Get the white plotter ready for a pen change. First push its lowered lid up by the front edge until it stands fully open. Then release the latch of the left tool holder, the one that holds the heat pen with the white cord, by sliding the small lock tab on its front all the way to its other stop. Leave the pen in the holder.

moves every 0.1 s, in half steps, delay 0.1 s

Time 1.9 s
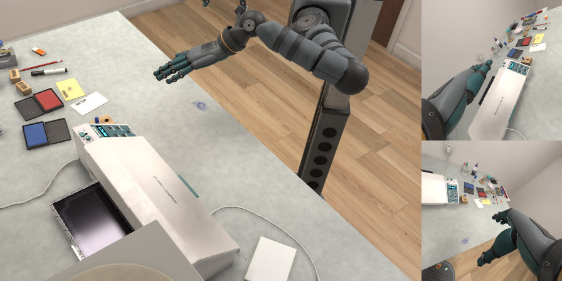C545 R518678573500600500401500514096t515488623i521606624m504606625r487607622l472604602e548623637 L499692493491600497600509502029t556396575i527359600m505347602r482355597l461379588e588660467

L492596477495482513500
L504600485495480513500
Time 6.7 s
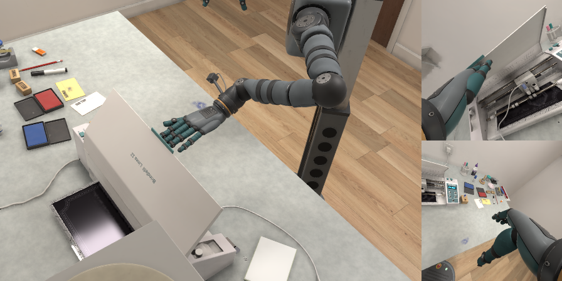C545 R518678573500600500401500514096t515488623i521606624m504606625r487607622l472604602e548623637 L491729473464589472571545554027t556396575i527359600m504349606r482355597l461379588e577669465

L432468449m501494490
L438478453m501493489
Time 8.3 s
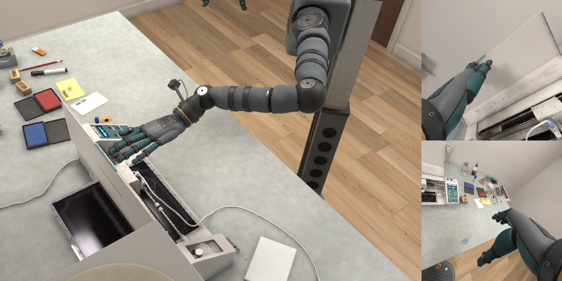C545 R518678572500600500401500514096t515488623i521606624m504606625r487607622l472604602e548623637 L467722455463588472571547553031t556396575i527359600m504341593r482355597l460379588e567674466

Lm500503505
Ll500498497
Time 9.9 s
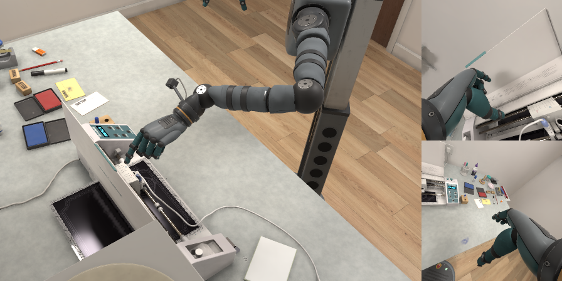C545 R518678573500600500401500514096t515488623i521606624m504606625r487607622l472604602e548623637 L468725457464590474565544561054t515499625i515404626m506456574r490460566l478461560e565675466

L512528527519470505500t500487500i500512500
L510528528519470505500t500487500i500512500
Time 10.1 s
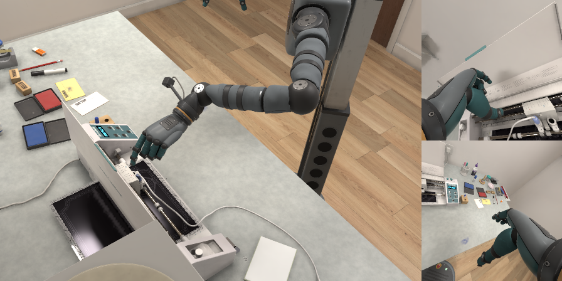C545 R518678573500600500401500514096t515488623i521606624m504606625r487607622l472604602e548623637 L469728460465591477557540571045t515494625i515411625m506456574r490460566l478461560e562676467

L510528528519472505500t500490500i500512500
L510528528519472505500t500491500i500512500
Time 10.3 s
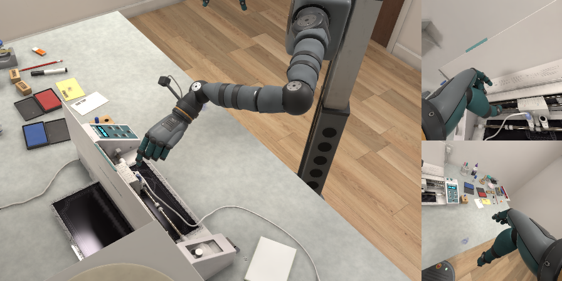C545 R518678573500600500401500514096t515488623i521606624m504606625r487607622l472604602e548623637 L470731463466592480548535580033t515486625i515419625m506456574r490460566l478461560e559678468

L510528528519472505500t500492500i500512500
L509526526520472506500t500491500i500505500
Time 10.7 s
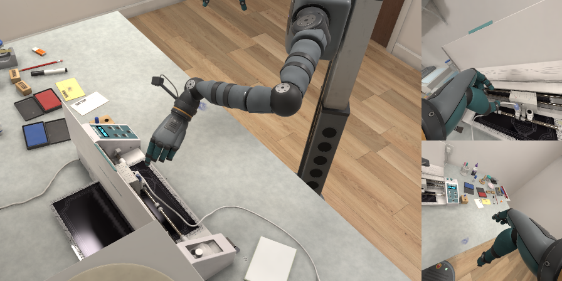C545 R518678573500600500401500514096t515488623i521606624m504606625r487607622l472604602e548623637 L471738469465593487527523593016t515475625i515432626m506456574r490460566l478461560e553681470

L506530524519472505500t500494498i501508498m500500499l500500499
L508528523521472504500t500498500i500501500m499500500l501500500
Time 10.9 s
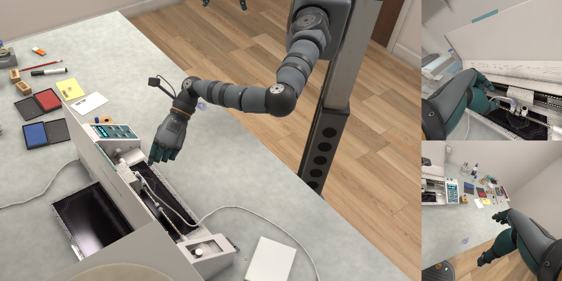C545 R518678573500600500401500514096t515488623i521606624m504606625r487607622l472604602e548623637 L472741472465593490516516597014t515474625i515434626m506456574r490460566l478461560e550683471

L507528521521472504500m499500500
L504528520519472505500m500500501
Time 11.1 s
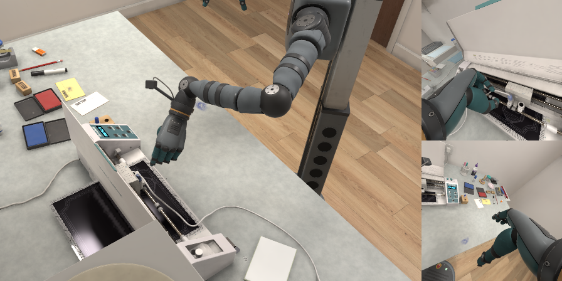C545 R518678573500600500401500514096t515488623i521606624m504606625r487607622l472604602e548623637 L472745475464593494505508600008t515470624i516438625m506456574r490460566l478461559e548685472

L504530518519472505500
L502530514519472505500
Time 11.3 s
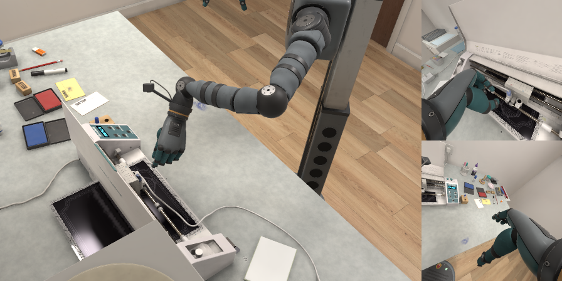C545 R518678573500600500401500514096t515488623i521606624m504606625r487607622l472604602e548623637 L472748477463593497493501600011t515472625i515435626m506456574r490460566l479461560e546686474

L500530511520470506500e481510513
L500530509520472506500
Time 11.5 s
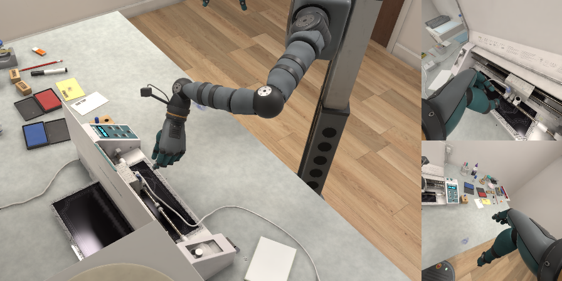C545 R518678573500600500401500514096t515488623i521606624m504606625r487607622l472604602e548623637 L472753479461592501480491597011t515472625i515435626m506456575r490460566l479461560e544688476

L496528506519472505500
L497528503519474505500
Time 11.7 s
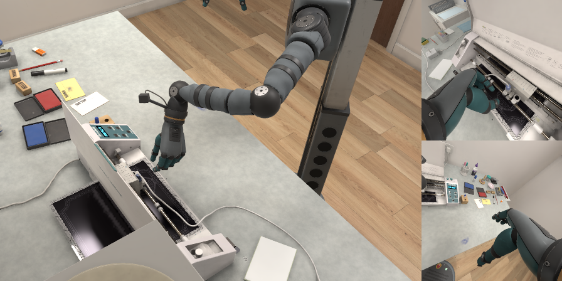C545 R518678573500600500401500514096t515488623i521606624m504606625r487607622l472604602e548623637 L472755479459591503472485595011t515472625i515435626m506456575r490460566l479461560e543689476

L498526501518476505500
L497522499512480503500
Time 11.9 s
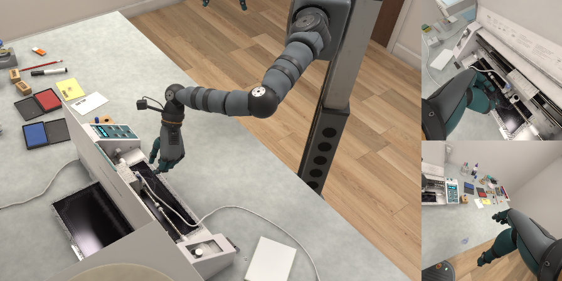C545 R518678573500600500401500514096t515488623i521606624m504606625r487607622l472604602e548623637 L471760480456590506460475588011t515472625i515435626m506456575r490460566l479461560e541691478

L497514499510486502500
L500508500505492502500
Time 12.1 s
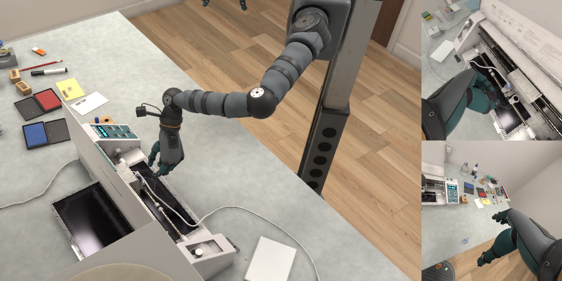C545 R518678573500600500401500514096t515488623i521606624m504606625r487607622l472604602e548623637 L470762479455589506455472585011t515472625i515435626m506456575r490460566l479461560e541692478

hold
L503498501500500500500
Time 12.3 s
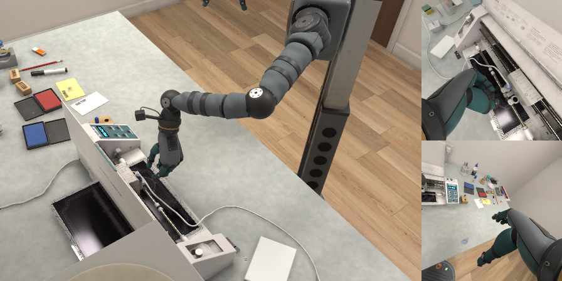C545 R518678573500600500401500514096t515488623i521606624m504606625r487607622l472604602e548623637 L470763479454589507453469583011t515472625i515435626m506456575r490460566l479461560e541692479

hold
hold
hold
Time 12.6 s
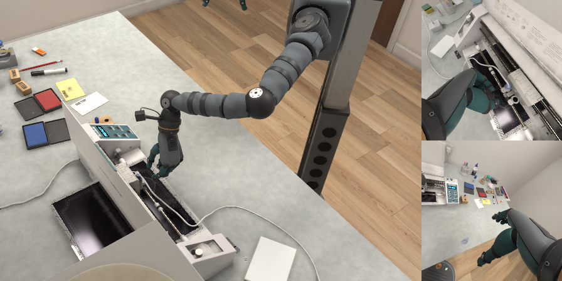C545 R518678573500600500401500514096t515488623i521606624m504606625r487607622l472604602e548623637 L470763479454589507453469582011t515472625i515435626m506456575r490460566l479461560e541692479

L496514495
L487528490
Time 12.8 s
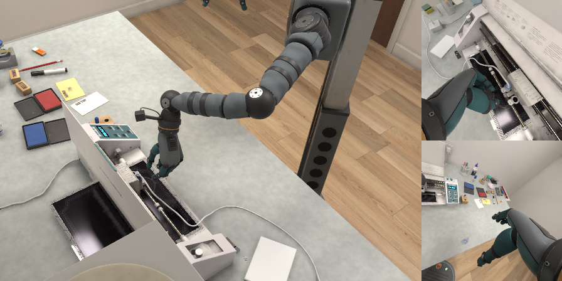C545 R518678573500600500401500514096t515488623i521606624m504606625r487607622l472604602e548623637 L470763479454589507453469582011t515472625i515435626m506456575r490460566l479461560e541692479

L484528489
L486520489
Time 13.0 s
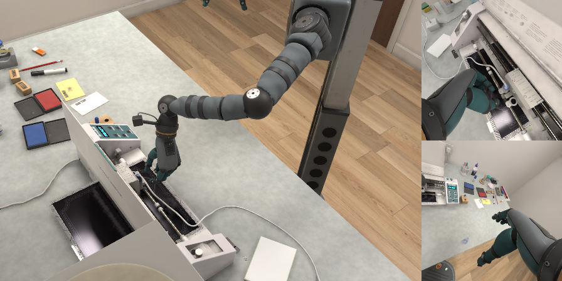C545 R518678573500600500401500514096t515488623i521606624m504606625r487607622l472604602e548623637 L467768477454589507452469582011t515472625i515435626m506456575r490460566l479461560e538695481

L490512491
L490504493500500500500
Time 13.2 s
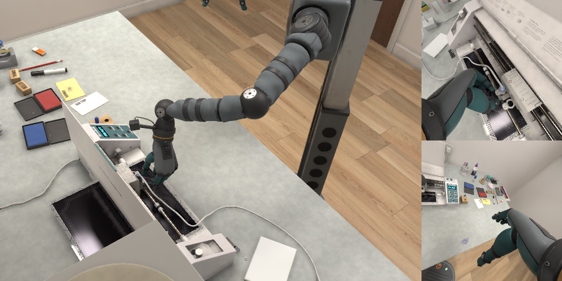C545 R518678573500600500401500514096t515488623i521606624m504606625r487607622l472604602e548623637 L466769476455589507452469582011t515472625i515435626m506456575r490460566l479461560e538695482

L491500495
L496498495
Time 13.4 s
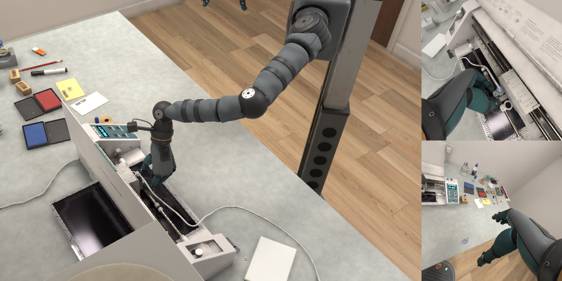C545 R518678573500600500401500514096t515488623i521606624m504606625r487607622l472604602e548623637 L465770475455589507453469582011t515472625i515435626m506456575r490460566l479461560e537696483

hold
hold
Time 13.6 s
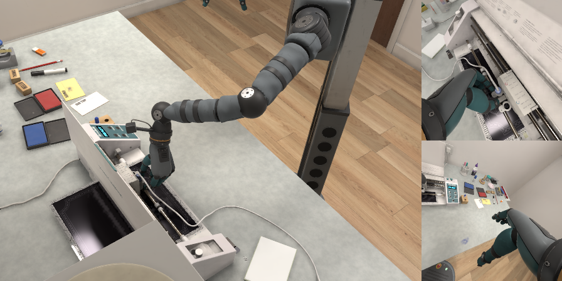C545 R518678573500600500401500514096t515488623i521606624m504606625r487607622l472604602e548623637 L464770475455589507453469583011t514472625i515435626m506456575r490460566l479461560e536696483

L501498502t501495500i500504500
Lt501493500i500506500
hold
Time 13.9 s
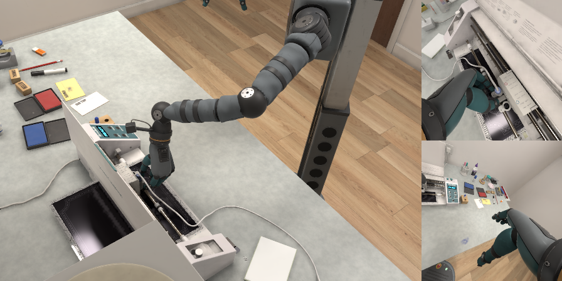C545 R518678573500600500401500514096t515488623i521606624m504606625r487607622l472604602e548623637 L464770475455589507453469583009t514471625i515437626m506456575r490460566l479461560e536696483

Lt501493499i500501499
Lt501492499i500501499
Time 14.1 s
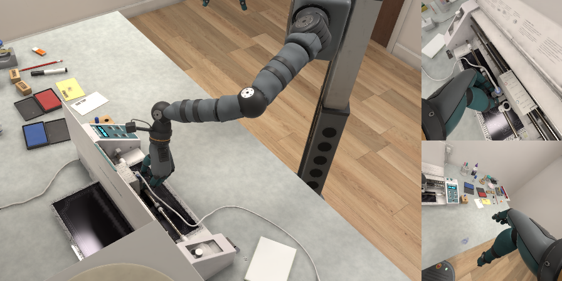C545 R518678573500600500401500514096t515488623i521606624m504606625r487607622l472604602e548623637 L464770475455589507453469583006t514468625i515438626m506456575r490460566l479461560e536696484

hold
Lt502497499i501503499m500500499
L502498499500500500500t502493498i501508498m500500498r500500499l500500499
Lt503489496i502513496m500500497r500500497l500500497
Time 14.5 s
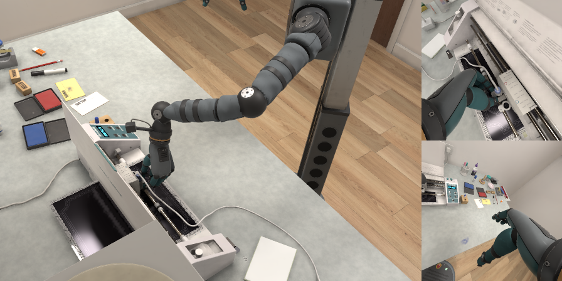C545 R518678573500600500401500514096t515488623i521606624m504606625r487607622l472604602e548623637 L464770475455589507453469583004t513466625i516438625m506456574r490460566l479461560e536696484

Lt503487496m500500497
L503498501m500500497r500500497
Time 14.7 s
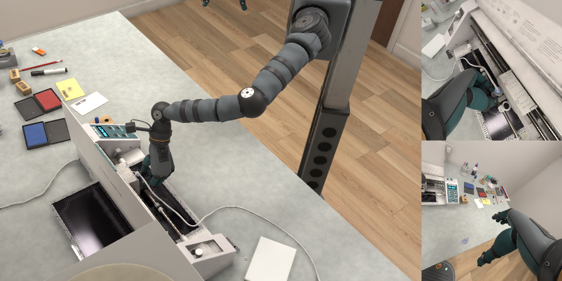C545 R518678573500600500401500514096t515488623i521606624m504606625r487607622l472604602e548623637 L464770475455589507453469582003t513466625i516440625m506456573r490460564l479461558e536696484

L506498504m500500497r500500497l501499498
L509498505m500500497l501499498
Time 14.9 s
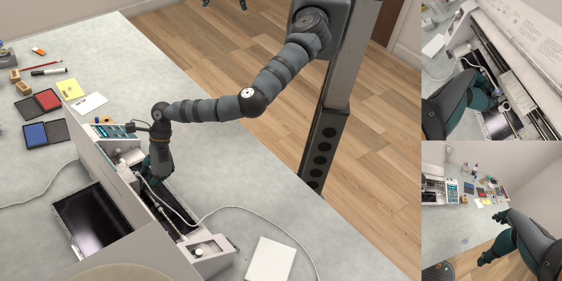C545 R518678573500600500401500514096t515488623i521606624m504606625r487607622l472604602e548623637 L464770475455589507453469582003t513466625i516440625m506456571r490460563l479461557e536696484

L510498507t502491497i501507498m500500497r500500497l501499498
L510498507t501494498i500504499m500500497r500500497l500500498
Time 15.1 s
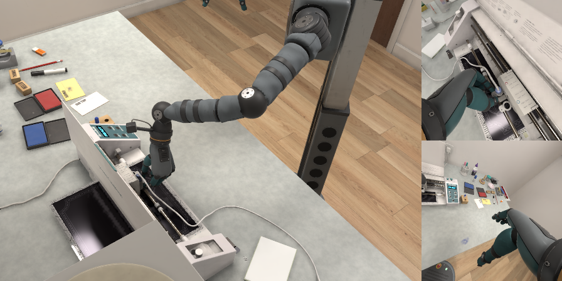C545 R518678572500600500401500514096t515488623i521606624m504606625r487607622l472604602e548623637 L465770475455589507453469582003t514466625i516440625m506456570r490460561l479460556e537696483

L509498505m500500497r500499498l500500498
L507498506i501505499
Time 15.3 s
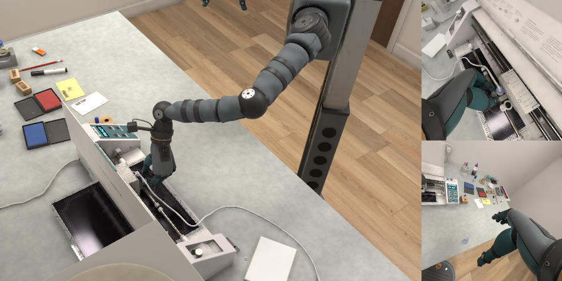C545 R518678572500600500401500514096t515488623i521606624m504606625r487607622l472604602e548623637 L465770476455589507453469583003t514466624i516439625m507456568r490460560l479460554e537696483

Lt501492498i501506498r500498500
Li501508498r500498499
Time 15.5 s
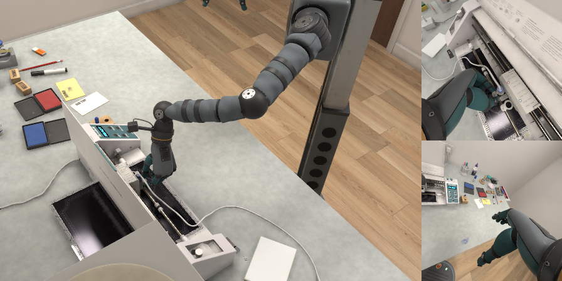C545 R518678572500600500401500514096t515488623i521606624m504606625r487607622l472604602e548623637 L465770476454589507453469583004t515466624i515439625m507456566r490459559l479460553e537696483

Lt500491497i501509497m500500498l500499499
Lt500489497i501510497r499499498
L506498504t500491498i501508498
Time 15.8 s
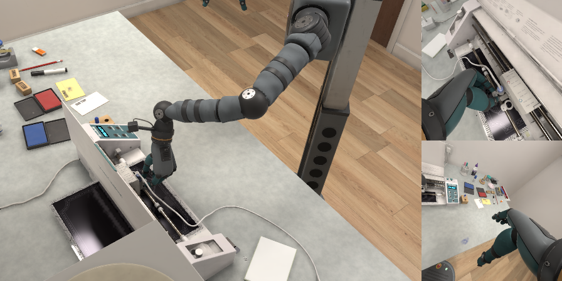C545 R518678572500600500401500514096t515488623i521606624m504606625r487607622l472604602e548623637 L466770476455589507453469583003t515466624i516440625m507456564r490458558l478459552e537696483

L509496505t500497499i500502499m500500501r500501500l500501500
L510496509t500501500i500499500r501500501l500501501
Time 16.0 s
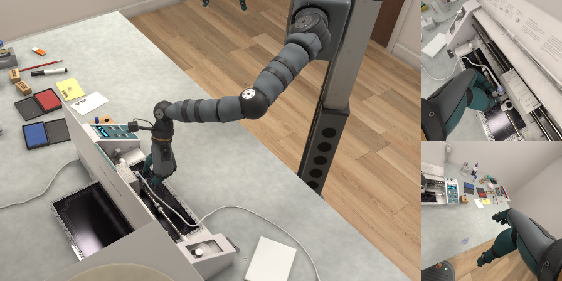C545 R518678573500600500401500514096t515488623i521606624m504606625r487607622l472604602e548623637 L466770476455589507453469583003t515466625i516440625m507456564r490458557l478459552e538696482

L510498507t500502500i500498500
L507498506t501503500i500497500
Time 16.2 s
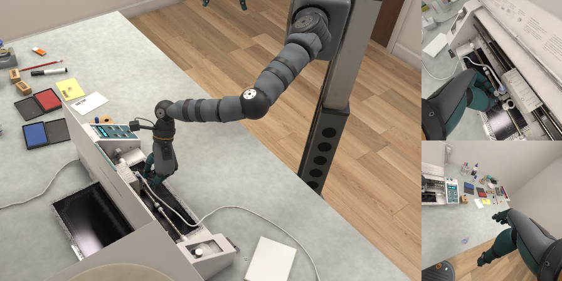C545 R518678573500600500401500514096t515488623i521606624m504606625r487607622l472604602e548623637 L467769477455589507453469583003t515465624i516439625m507456565r490458558l478460553e538696482

L510496509t500506500i499496500m500500502r500501502l501500501
L519494513500504500500t500503500i499498500m500501505r500502503l500500503
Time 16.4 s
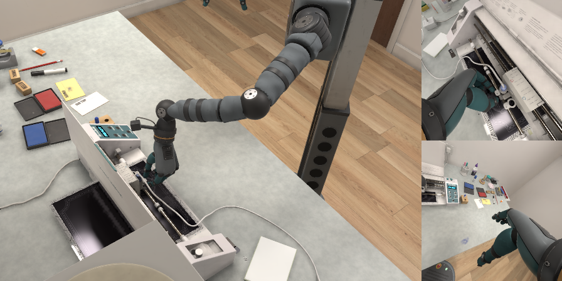C545 R518678573500600500401500514096t515488623i521606624m504606625r487607622l472604602e548623637 L467769477455589507453469583006t515468624i516438625m507456565r491458558l478460553e538696482

L528486518500512500500t500508500i500494500r499502504
L535474524500518500500t500511500i500489500m499499504r500502503l500500503
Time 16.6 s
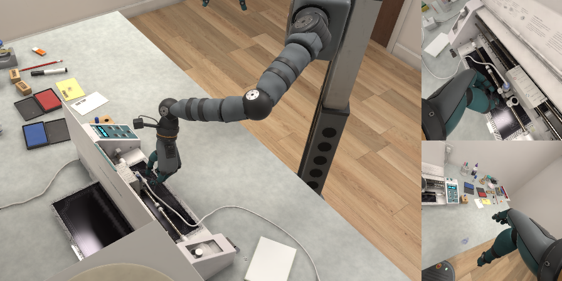C545 R518678573500600500401500514096t515488623i521606624m504606625r487607622l472604602e548623637 L470769479455589508455469584009t515470624i515436625m507456569r491459560l478460555e539695481

L541464528500526500500t500512500i500488500m500500502r500501503
L541458528502534499500m500500502r500500502l500500502
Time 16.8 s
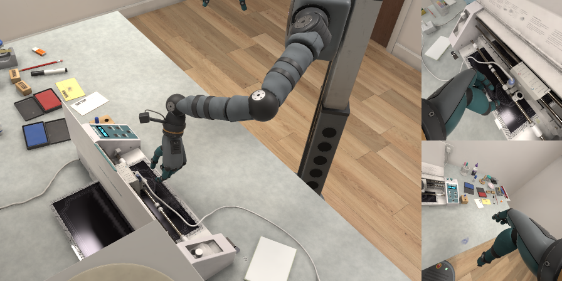C545 R518678573500600500401500514096t515488623i521606624m504606625r487607622l472604602e548623637 L474765482456589512462469587020t515477625i515429625m506456571r490460562l478460556e543693477

L541452528502538499500m500500502r500500502
L539446529500538500500m500500503
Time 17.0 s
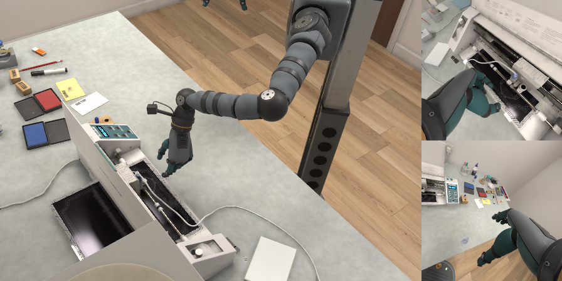C545 R518678573500600500401500514096t515488623i521606624m504606625r487607622l472604602e548623637 L479759486459589520478469592028t515483624i515423625m506456572r490460564l478460558e550687472

L538444527500532500500r500499502l501501502
L535444526500524500500
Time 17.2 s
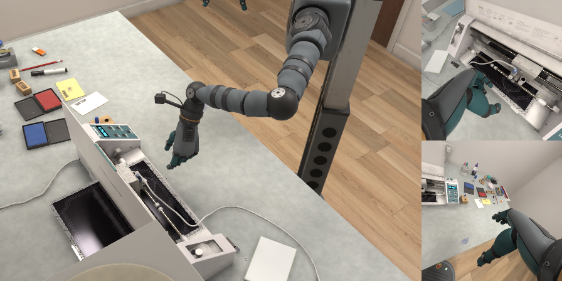C545 R518678572500600500401500514096t515488623i521606624m504606625r487607622l472604602e548623637 L482754488461589524487469594028t515483624i515423625m506456574r490461565l478460558e553685470

L527454521500516500500
L519470513
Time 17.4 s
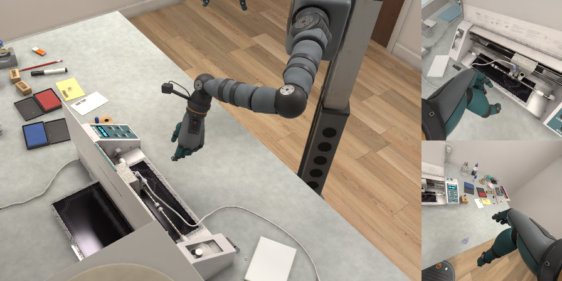C545 R518678573500600500401500514096t515488623i521606624m504606625r487607622l472604602e548623637 L486748491463589527495469595029t515483624i515423625m506456574r490460566l479461559e557681468

L510484507
hold
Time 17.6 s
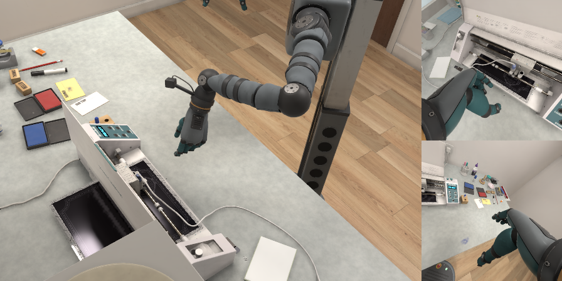C545 R518678573500600500401500514096t515488623i521606624m504606625r487607622l472604602e548623637 L488746492463589527497469595029t515483624i515423625m506456574r490459566l479461560e559679468

hold
hold
hold
